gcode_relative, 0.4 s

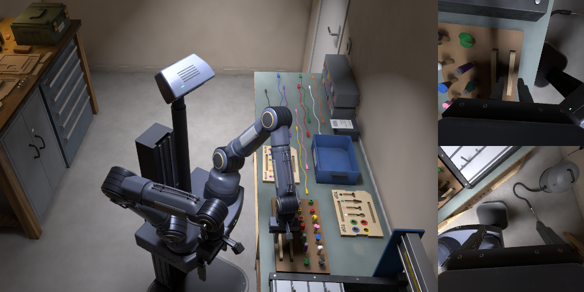R 312 -319 357, 0 0 -100, 0 -100 0, 110. L 395 56 79, 0 0 -100, -88 -48 0, 28. Base. Camera 686 -892 1426, -39 64 -66, 85 52 0

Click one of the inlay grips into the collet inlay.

T2 G91 G1 X1.0 Y-0.4 Z-16.6
